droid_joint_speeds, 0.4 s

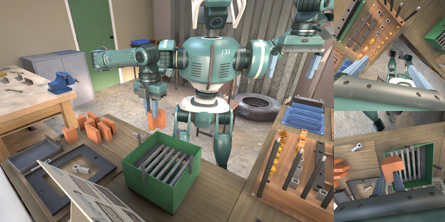R joints 98 54 -84 112 -80 100 84, 414 -222 257, 0 0 -100, 41 91 0, 21. L joints -13 134 40 114 -43 89 -136, 340 241 395, 0 0 -100, 0 -100 0, 110. Torso joints 423. Base. Camera 972 -78 574, -87 -14 -48, -14 99 -2

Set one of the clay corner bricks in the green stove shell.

[-0.12, 0.01, -0.06, 0.03, -0.11, -0.11, 0.01, 1.00, 0.00, 0.00, 0.00, 0.00, 0.00, 0.00, 0.00, 0.00, 0.000, 0.000, 0.000, 0.000]
